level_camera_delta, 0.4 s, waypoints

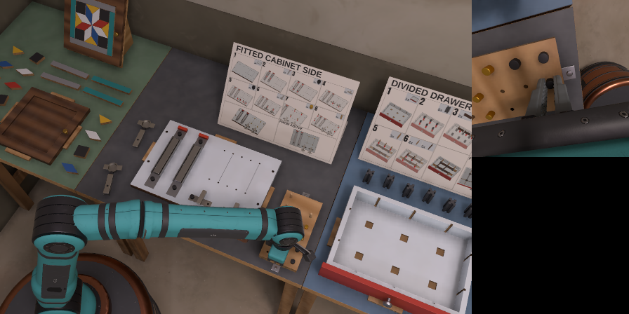R 121 1394 504, 0 100 0, -40 0 -92, 12. Camera 1425, -1 85 52, 100 1 0

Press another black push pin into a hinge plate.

R464465529500500500488
